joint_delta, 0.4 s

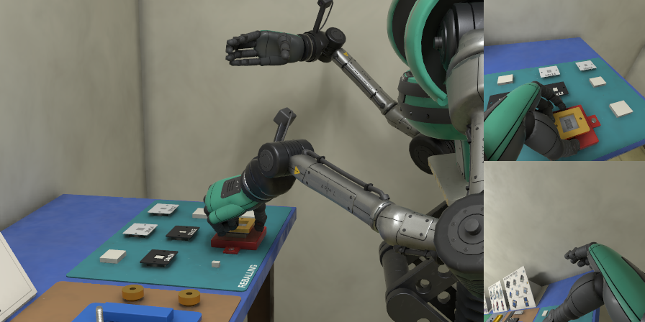R joints -2 21 45 129 -78 72 -147, 399 -293 283, 22 97 -14, 97 -19 17, 96, tips 15 -12 123, 21 106 124, 4 106 125, -13 107 122, -28 104 102. L joints 7 48 -26 133 39 -51 55, 397 63 32, -7 -60 -79, -99 11 0, 35, tips 14 -12 125, 15 -80 126, 6 -44 67, -9 -41 59, -21 -40 53. Torso joints 226. Camera 235 1215 420, 13 -96 -24, -99 -13 -1

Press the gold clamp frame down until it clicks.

L505502504507505490504501t501500500i500499500m500500507r500500503l501501504
